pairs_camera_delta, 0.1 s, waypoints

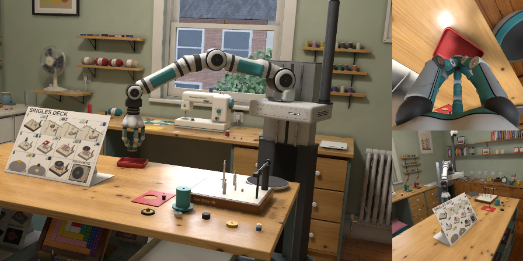R -296 72 2052, -5 98 17, 90 12 -43, 10, tips 0 -13 146, 11 -4 146, 7 11 146, -8 11 146, -13 -4 146. Base. Camera 538, 5 -98 -17

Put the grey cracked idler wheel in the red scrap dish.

position x=+1 y=+25 z=+3 rotation rx=+0.2 ry=-0.6 rz=+0.3 grip=-10 thumb thumb_x=+1 thumb_y=+7 thumb_z=-4 index index_x=-5 index_y=+1 index_z=-3 middle middle_x=-4 middle_y=-7 middle_z=-4 ring ring_x=+3 ring_y=-5 ring_z=-3 little little_x=+5 little_y=+2 little_z=-3 | base forward=+0 left=+0 turn_left=+0.0
